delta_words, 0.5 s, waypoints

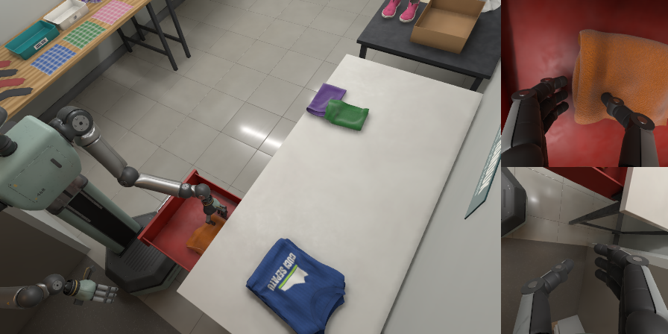R -791 1354 273, 49 87 2, 83 -46 -30, 32, tips 0 -25 145, 23 23 147, 0 24 147, -23 23 146. L -398 1572 684, 11 98 -17, -56 -9 -82, 51, tips 0 35 145, 23 -34 147, 0 -34 147, -23 -33 147. Base. Camera 2266, -12 84 53, 99 14 0

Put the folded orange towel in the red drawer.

R close 1t500500500i500500500m500500500r500501500 L right 9 up 15 away 21 tipright 1 close 1t500500500i500501500m500499499r500499500 B500500500
